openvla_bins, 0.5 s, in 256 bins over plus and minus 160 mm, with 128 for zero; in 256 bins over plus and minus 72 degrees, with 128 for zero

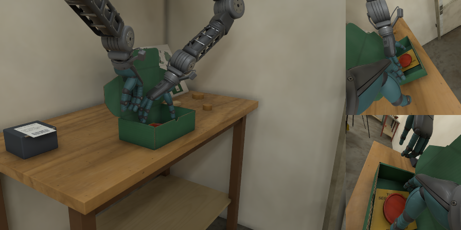R -53 10 1155, 0 95 30, -91 12 -40, 96, tips 15 -11 123, 21 106 124, 4 106 125, -12 106 122. L -136 -24 992, -18 98 11, -36 4 -93, 45, tips 14 -16 124, 21 -76 125, 4 -77 126, -13 -77 121. Base. Camera 419, 1 -95 -30

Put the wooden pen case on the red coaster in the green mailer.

174 71 174 128 134 125 155 128 142 129 128 110 129 128 110 128 128 111 128 128 128 128 128 128 128 121 128 128 128 128 128 128 128 128 128 128 128 128 128 128 128
